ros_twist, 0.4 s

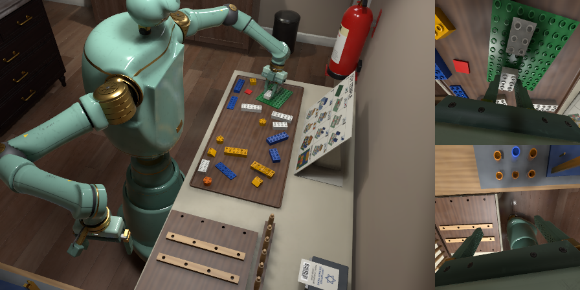R 158 -562 225, 0 0 -100, -99 -17 0, 110. L 434 479 47, -9 -23 -97, 95 -32 -1, 31. Base. Camera 546 -927 1091, -18 68 -72, 96 28 2

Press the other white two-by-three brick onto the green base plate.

right_twist: {linear: {x: 0.000, y: 0.000, z: 0.000}, angular: {x: 0.00, y: 0.00, z: 0.00}}
right_gripper: {position: 0.110}
left_twist: {linear: {x: -0.002, y: 0.001, z: -0.017}, angular: {x: -0.05, y: -0.02, z: -0.05}}
left_gripper: {position: 0.000}
cmd_vel: {linear: {x: 0.000, y: 0.000}, angular: {z: 0.000}}
